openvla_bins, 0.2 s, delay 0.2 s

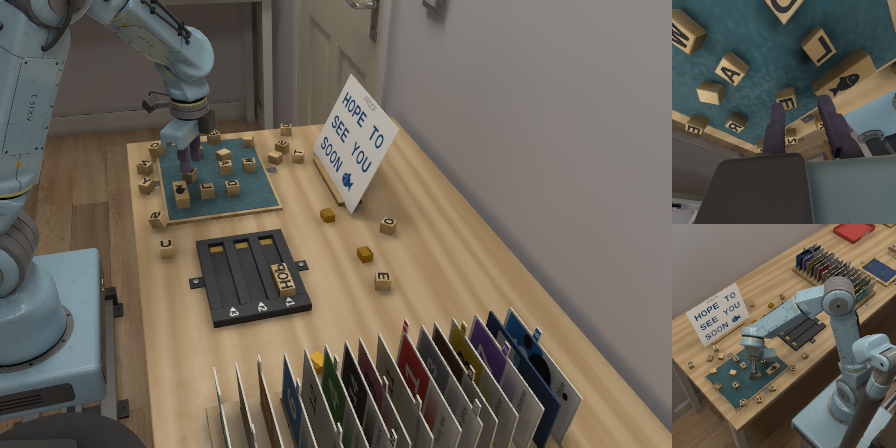R -266 -128 1155, -4 81 58, -25 55 -79, 34. Camera 632, 5 -81 -58

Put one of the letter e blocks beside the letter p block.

127 128 129 128 127 127 121
